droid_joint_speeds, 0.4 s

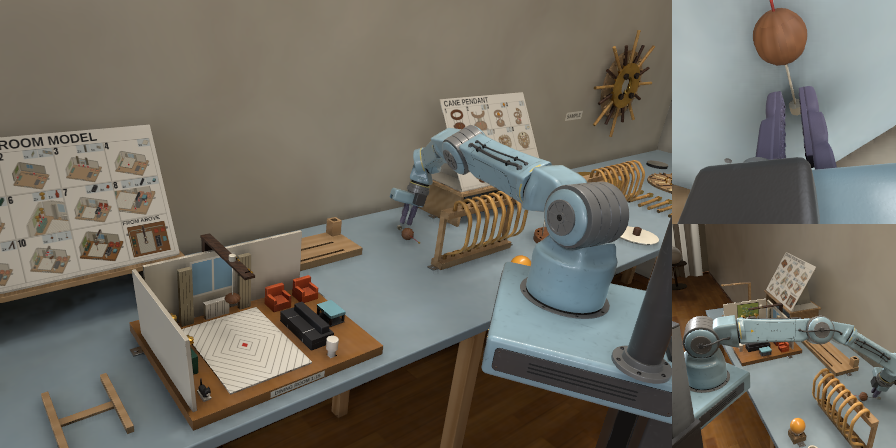R joints 47 85 -29 38 21 88 139, 491 -524 22, 13 27 -95, 82 51 26, 12. Torso joints 587. Base. Camera 176 1079 702, 30 -87 -40, -93 -35 7

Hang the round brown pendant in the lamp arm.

[0.00, 0.06, 0.01, -0.05, 0.01, -0.01, 0.02, 0.84, -0.001, 0.000, 0.000, 0.000]
